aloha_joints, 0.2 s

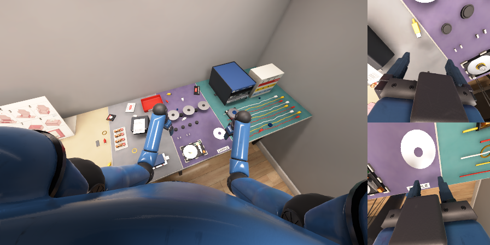R joints 4 11 99 0 -110 -31, 493 -244 72, -1 0 -100, 45 -89 -1, 46. L joints -4 8 103 0 -112 -18, 475 191 79, -1 1 -100, -36 -93 0, 94. Torso joints 730. Base. Camera 98 10 821, 52 7 -85, 14 -99 0
[-0.065, 0.143, 1.805, -0.005, -1.954, -0.307, 1.00, 0.072, 0.188, 1.721, 0.004, -1.918, -0.543, 0.49, 0.730, 0.000, 0.000, 0.000]

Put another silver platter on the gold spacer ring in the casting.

[-0.073, 0.280, 1.623, 0.002, -1.898, -0.305, 1.00, 0.157, 0.290, 1.583, -0.002, -1.876, -0.630, 0.49, 0.730, 0.000, 0.000, 0.000]
